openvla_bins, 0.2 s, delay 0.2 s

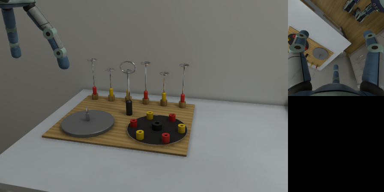R -220 -60 458, 1 92 38, -100 -2 8, 142, tips 0 -82 147, 71 41 147, -71 41 147. Base. Camera 423, -1 -93 -38

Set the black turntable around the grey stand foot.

128 128 128 128 128 128 255 128 128 128 128 128 128 128 128 128 146 110 124
